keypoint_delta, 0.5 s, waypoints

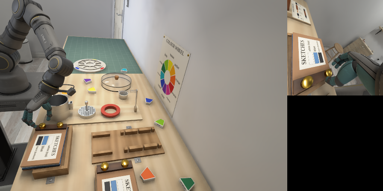R -317 458 463, 0 100 0, -68 0 -74, 36, tips 13 15 104, 20 63 105, 5 64 105. Base. Camera 1350, 7 54 84, 99 -13 0

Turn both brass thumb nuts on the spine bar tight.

R500517502492499490510499508t500507500i500493500m501494500 B500500500
